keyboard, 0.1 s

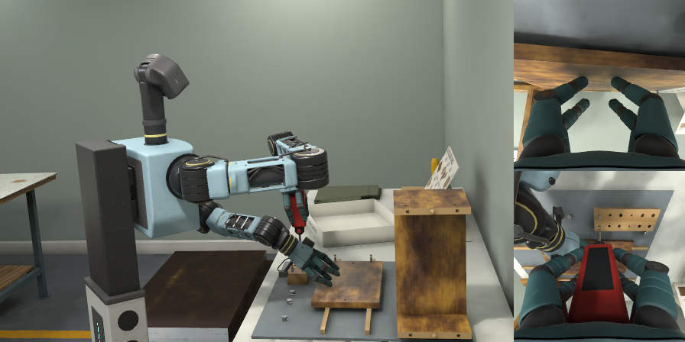R 90 552 2056, 18 98 -3, 17 0 99, 35, tips 19 -27 129, 19 24 129, -19 25 130, -19 -25 130. L 167 704 1957, 78 62 -6, 7 1 100, 30, tips 19 23 131, 19 -23 131, -19 -22 131, -19 22 131. Base. Camera 770, -1 20 98, 100 6 0

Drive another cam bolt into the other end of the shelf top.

R> f1 x15 L> x14
